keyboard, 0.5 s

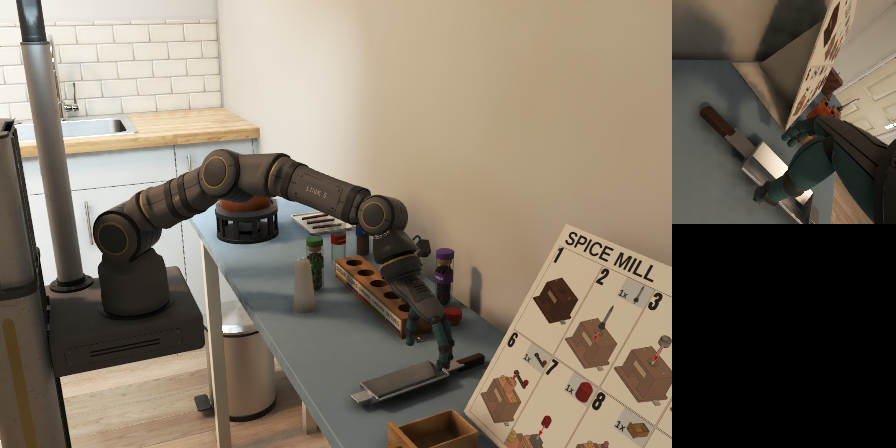R 132 493 874, -1 100 1, 51 1 -86, 68, tips 13 -1 104, 17 80 105, 4 79 105. Base. Camera 547, 0 31 95, 100 1 0

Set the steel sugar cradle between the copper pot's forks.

-
